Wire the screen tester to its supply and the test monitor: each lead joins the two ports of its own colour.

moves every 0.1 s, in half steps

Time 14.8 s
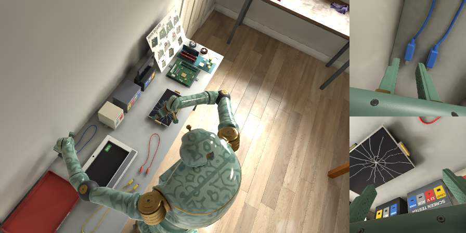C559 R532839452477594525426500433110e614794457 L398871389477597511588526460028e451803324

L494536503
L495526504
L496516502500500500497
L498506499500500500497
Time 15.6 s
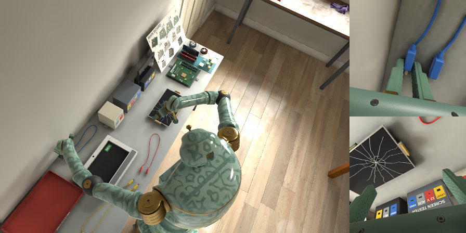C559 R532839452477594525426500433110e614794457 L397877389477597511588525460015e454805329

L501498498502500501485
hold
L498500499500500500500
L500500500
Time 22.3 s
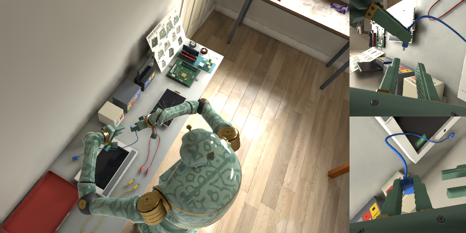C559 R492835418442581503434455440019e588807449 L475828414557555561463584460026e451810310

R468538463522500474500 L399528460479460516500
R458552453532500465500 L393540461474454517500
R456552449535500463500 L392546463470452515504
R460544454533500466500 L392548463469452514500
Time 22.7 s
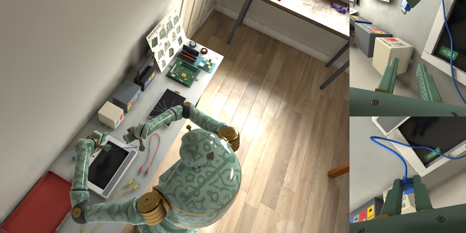C559 R483846408463590523427487433019e565804439 L452837406528572563472569433030e447804300

R473530466526500476500 L393548461470452512500
R488516481514500487500 L394546459469450510500
R495506493505500496500 L397544459466450506504
L398546457466452503500
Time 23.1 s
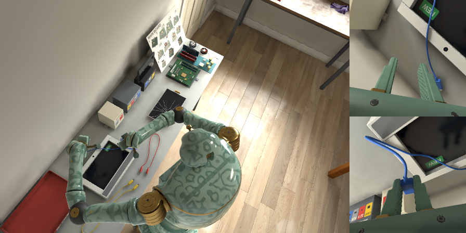C559 R480849405472591532426500433019e554802430 L429847397503587549497550413034e446800299

L398546457465452500500
L400546458467450497500
L412552460468452495503
L430560466470456492500
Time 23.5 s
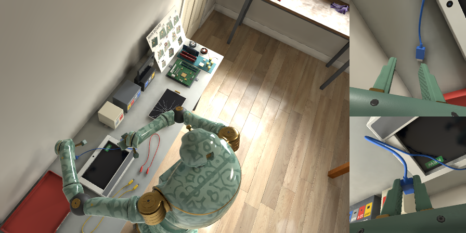C559 R480849405471591531426500433019e554802430 L409858388492596526531527409037e445798307

L451558476475462492500
L474548485482474494500
L491528492490486497500
hold
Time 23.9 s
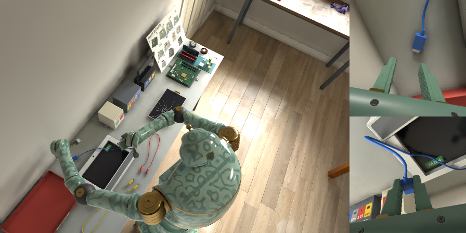C559 R480849405471591531426500433019e554803430 L403866385493599514547515413037e448799318

L502502501
L502500501
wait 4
L502498501
hold
hold
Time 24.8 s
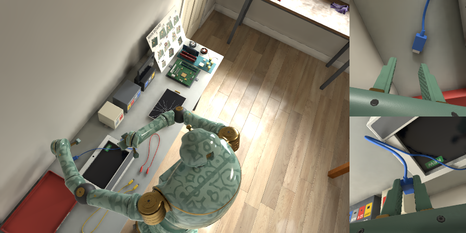C559 R480849405471591531426500433019e554803430 L403866385493599514547515413037e448799319

hold
L509504501497500501500
L519510504492502502495
L532520509483504502500
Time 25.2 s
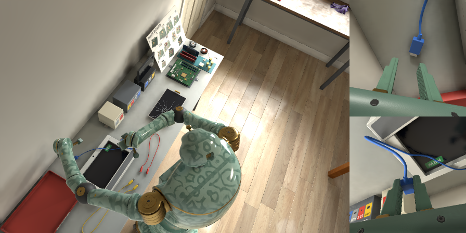C559 R480849405471591531426500433019e554803430 L406868386492599509546512412033e448800320

L541526512478506501500
L540530511480506502500
L530532508485504503500
R501498498 L517532503490502501500
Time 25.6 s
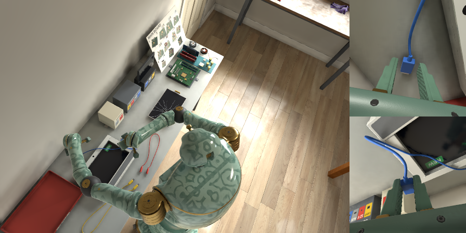C559 R480849405471591531426500433019e554803430 L413875388491600496543501410032e452802328

L506530501
L500524500
L500516500
hold
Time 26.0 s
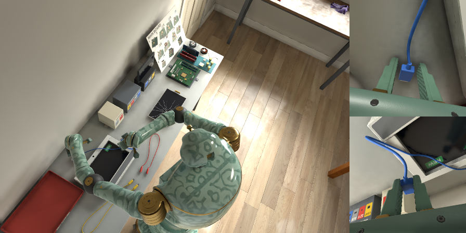C559 R480849405471590531426500433019e554802430 L413878388491599496543500410032e454804331

hold
hold
hold
L500508500500500500493
L500506500500500500475
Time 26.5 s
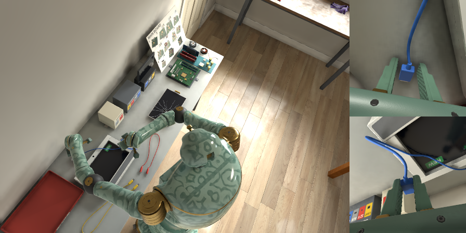C559 R480849405471591531426500433019e554803430 L413878388491600496543500409026e454804331

L503502499
R500498500 L503500499499500502491
R506488506 L503500499500500500491
R514474512 L503500499500500500491
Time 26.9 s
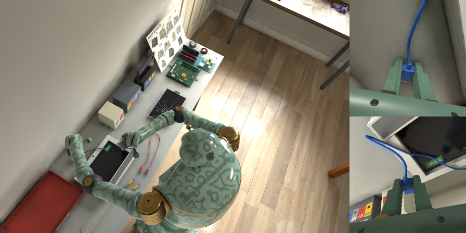C559 R480848405471591531426500433019e554802431 L413878388491599496543500410019e454804330

R526450522
R538430534 L502496501
R552426549 L502484501
R564432560 L503464499500504500500
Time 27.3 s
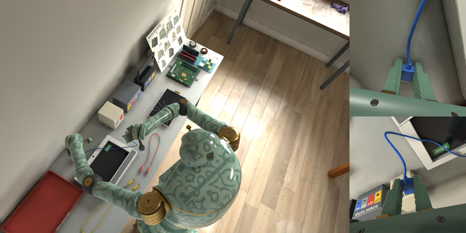C559 R488836412471590531426499433019e560795440 L413877388491599496543500409019e453804330

R576444568e572470560 L508434498499514502500
R584454574 L514410499499524506500
R588460579 L523394497498534508500
R587462578 L529384498497544510500
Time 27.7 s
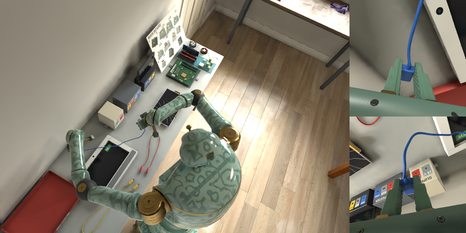C559 R505825428471590531426499433019e578789453 L416860388486599497527501404019e448798322

R576468568 L532382497497550510500
R563474555e575488523 L534386497497550510500
R540482535e549496512 L546398497498550511500e481452468
R518492517 L562414497500550512500
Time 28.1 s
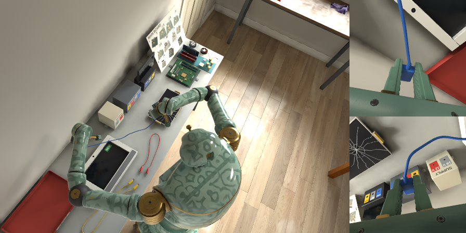C559 R518820439471591531426499433019e594786458 L424836388477597503490500400019e443788314

R506496506 L583438493501550510500
L603456490502550508500
L612466491504550509500
L613468492504550509500
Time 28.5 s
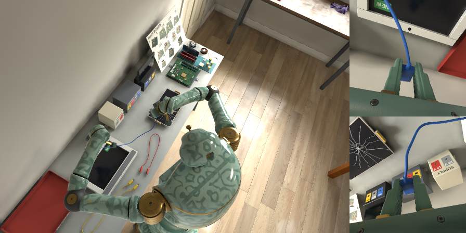C559 R519819440471591531426500433019e595786458 L444825386472595515455500411019e442784308

L613470492505548507500
L606472492505544507500
L582480494504534505500
L555486497503524502500
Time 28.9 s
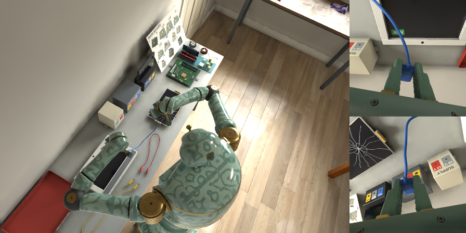C559 R519819440471591531426500433019e595786458 L465820384472592527430500429019e442781310

L529492498
L510496499500504500500
hold
L500500500
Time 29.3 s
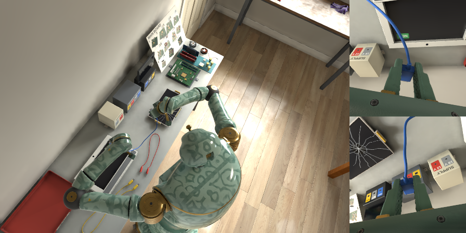C559 R519819440471591531426500433019e595786458 L469819384474592529426500433019e442781310

hold
B500499500
B502494500
B506484500
B510472501
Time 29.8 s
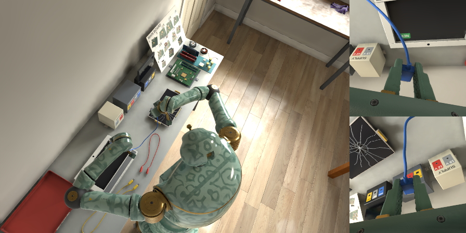C559 R520819442472590532426500433019e597786461 L470819386474592529426500433019e443781313

B514461501
B517452501
B518445501
B520440501
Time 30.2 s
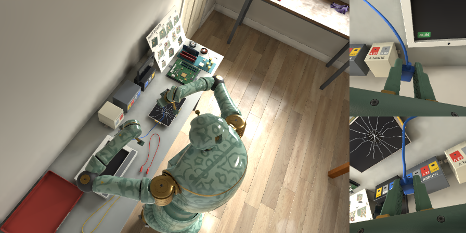C559 R530819461471591531426500433019e606786480 L480819405474592529426500433019e453781331

B521440501
B521440501
B520443501
B518448501
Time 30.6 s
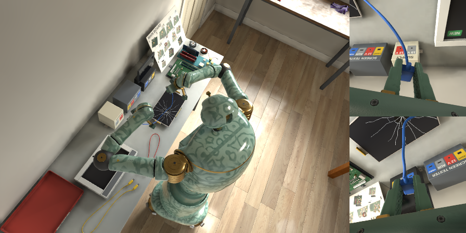C559 R542819485471591531426500432019e619786504 L493819429474592528426500432019e466781355

B515456501
B512466500
B508477500
B504489500
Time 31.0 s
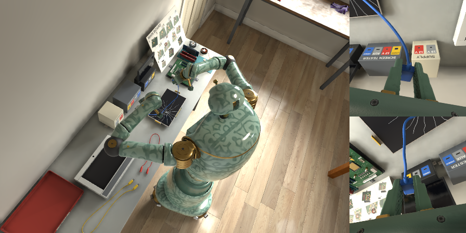C559 R550819500471591531426500432019e626786518 L501819444473592528427500432019e474781369

hold
hold
hold
hold
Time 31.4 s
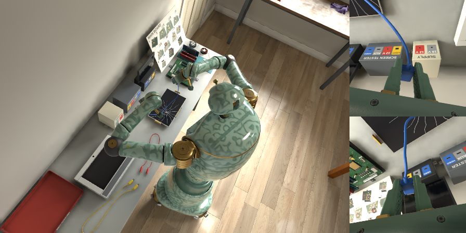C559 R550819499471591531426500432019e626786519 L501819443474592529427500432019e474781369

hold
hold
hold
R492510509500498500500
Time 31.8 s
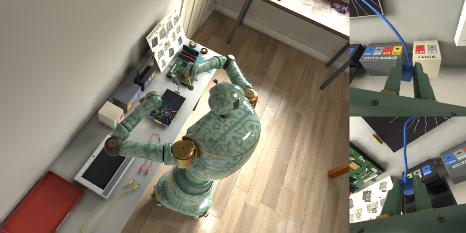C559 R550819500471591531426500432019e627786519 L501819444474592529426500432019e474781370

R482526522500494500500
R469548537500488500500
R458564552502482501500
R450576561502480501500
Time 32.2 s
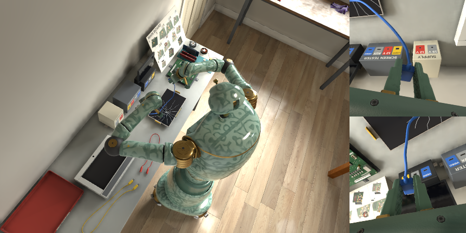C559 R544829507469591528432500427019e627795516 L501819444474592529427500432019e474781370

R447580566501480503500
R447582566501478503500
R449582563502478504500
R451582559502480504500
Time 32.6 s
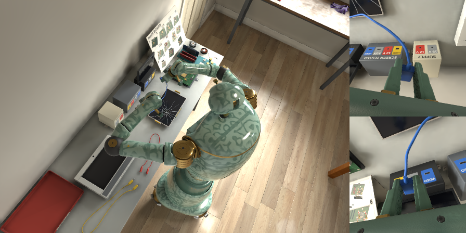C559 R532846521465591523444500417019e623805512 L501819444474592529427500432019e474781370

R456576555502482501500
R466558542502486501500
R478538526501490503500
R490518513
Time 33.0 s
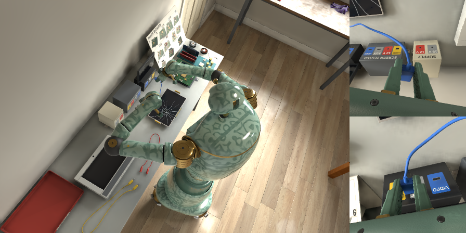C559 R525860531462591519454500411019e617809508 L501819444474592529426500432019e474781370

hold
hold
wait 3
R501498498
R499496497
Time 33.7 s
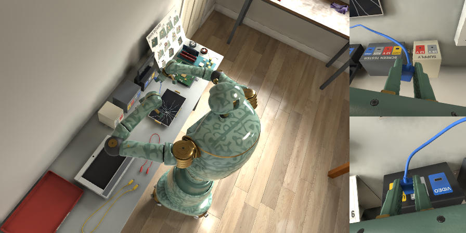C559 R524860531462590519454499411019e617809508 L501819444474592529427500432019e474781370

hold
hold
hold
R497504494
R492508486
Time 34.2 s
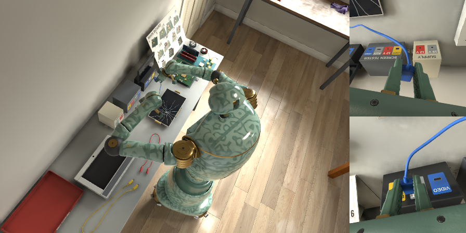C559 R524860530462590519454499411019e616809507 L501819444474592529427500432019e474781370

R483516474502500501500
R477520468
R473524463
R473524463
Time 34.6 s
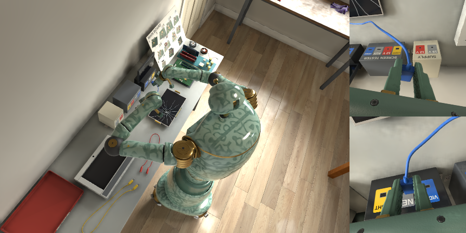C559 R519865524461590520454500411019e612812504 L501819444474592529427500432019e474781370

R476520470502500501500
R477512480
R485506494
R491500499
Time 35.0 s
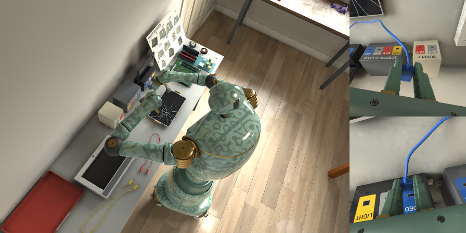C559 R514868520461590520454500411019e608813501 L501819444474592529427500432019e474781370

hold
hold
hold
R498500499
R496500502
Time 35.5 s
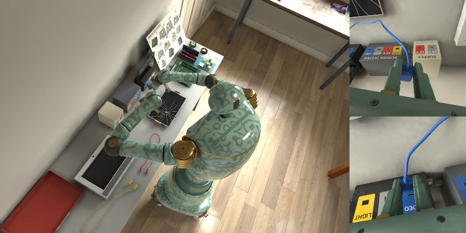C559 R514868520461590520454500411019e607813501 L501819444474592529426500432019e474781370

R491498504
R487498506
R482498508
R478498510
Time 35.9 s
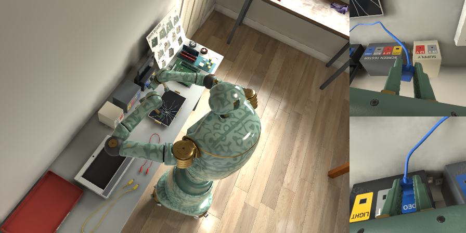C559 R512868521462590520454500411019e604812500 L501819443474592529426500432019e474781370

R477498512
R480498511
hold
hold
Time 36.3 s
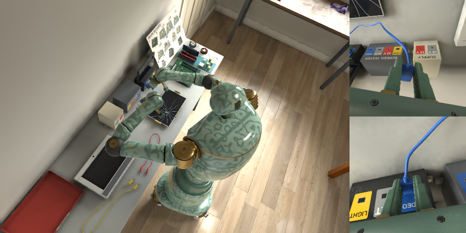C559 R511868521463591520454500411019e602811499 L502819443473592529426500432019e474781370

hold
R492498505
R504498500
R505498499
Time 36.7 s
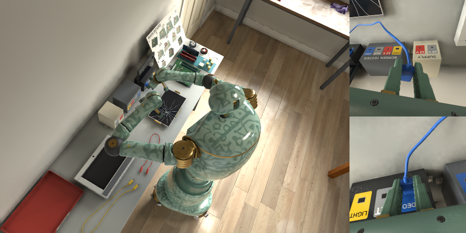C559 R511868521462590520454500411019e604812500 L500819444474592528427500432019e474781369

hold
hold
hold
R503496499 L502512513500498500500
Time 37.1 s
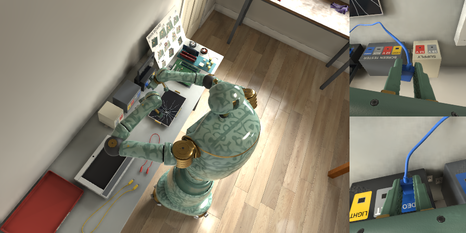C559 R511868521461590520454500411019e604812500 L500819444474592528427500432019e474781370

R500496500 L502526529500494500500
R499496502 L502548552500488500500
R499496502500500500510 L502564571502484501500
R501496503500502500506 L501576582502480501500
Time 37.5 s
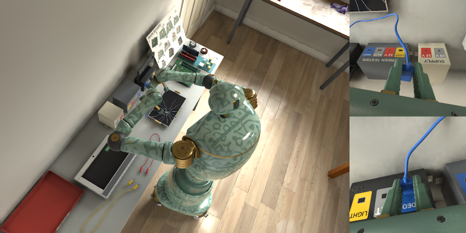C559 R511868521461590520454500411019e604812500 L501829454472592526432500427019e477787380

R502496501502502501510 L500580586502480501500
R504492500 L501584584502480501500
R511482497 L503586581502480501500
R524464491 L503588574502482501500
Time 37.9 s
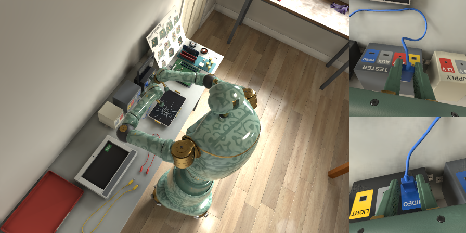C559 R512866521461590521454501411029e605812500 L500847472468592520444499417019e486798396

R540454487498502499500 L503584567502484501500
R565452488497508498500e560490536 L502568552502486501500
R591456491498514496500 L502546536504490500500
R611464493497518494500 L501522517
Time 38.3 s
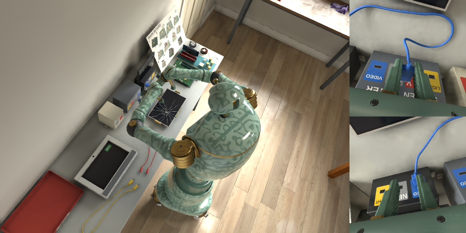C559 R525856519463590522449500414029e618810507 L501862484465592518453499412019e496805406

R620472494495520492500
R623474496494522494500 L498500499500500500500
R623474496494522494500 L500498500
R620476497495522492500
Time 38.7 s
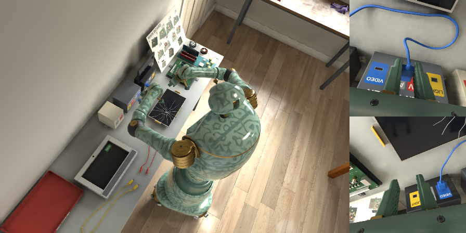C559 R551850518470592524436500423029e639807513 L501863485465592518454500411019e497805406

R613478497495520492500
R588482496496516495500
R559488498498512496500
R529494498
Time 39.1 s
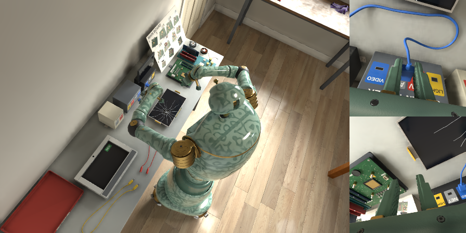C559 R570847518476594526427500431029e655801514 L501863485465592518454500411019e497805406

hold
R503500499498500499500
hold
hold
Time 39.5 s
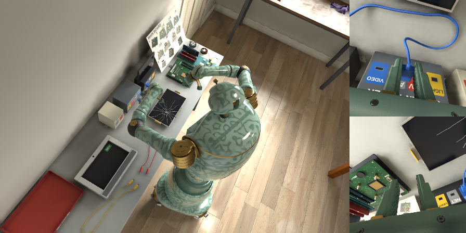C559 R571846518476594525427500432029e655801514 L501863485465592518454500411019e497805406

L504502505
L506508513
L509514524
L512518535
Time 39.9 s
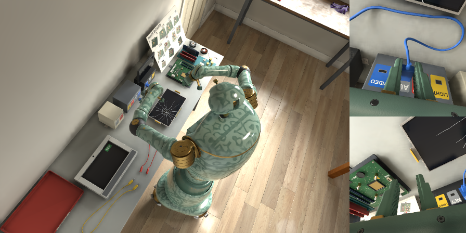C559 R571846517477594525427500432029e655801514 L502864488466592518454500411019e500806409

L513522540501500503500
L513522540
L508516533502502501500
L502510524
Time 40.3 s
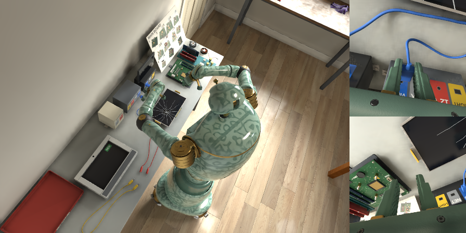C559 R571846518477594525427500432029e655801514 L504869496465592518453499411019e508806416

R498498499 L496504514
L496500507
hold
hold
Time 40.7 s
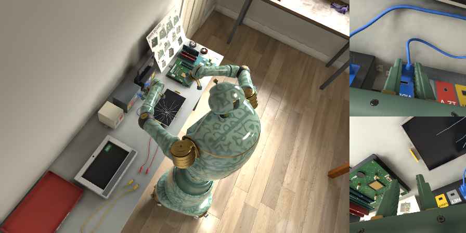C559 R571846518477594525427500432029e655801514 L503870498465592519453500412019e510806418

hold
hold
hold
L499500497
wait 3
L498498499
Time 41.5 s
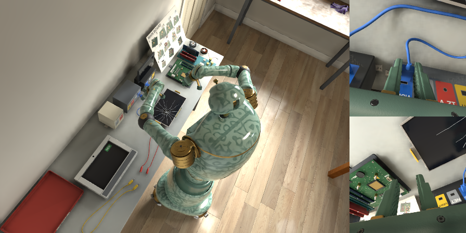C559 R571846518477594525427500432029e655801514 L503870498465592519453500412019e509806417

L496498500
L491498504
L486498508
L481498509
